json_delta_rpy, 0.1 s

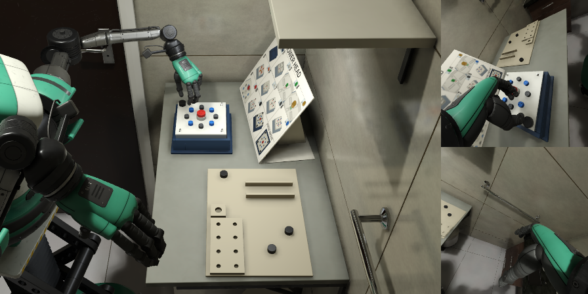R 439 -271 547, 0 0 -100, 100 0 0, 96, tips 15 -12 123, 21 106 124, 4 106 125, -13 107 122, -28 104 102. L 306 604 133, -1 0 -100, -80 61 0, 38, tips 15 -20 124, 23 -73 125, 6 -73 125, -10 -40 65, -21 -39 58. Base. Camera 665 -671 1154, -13 71 -69, 98 19 1

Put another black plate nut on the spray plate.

{"left": {"position": {"x": 7.8, "y": -9.8, "z": -0.6}, "rotation": {"roll": 0.1, "pitch": -0.1, "yaw": 3.4}, "ring": {"ring_x": 0.0, "ring_y": -1.2, "ring_z": -0.3}}}
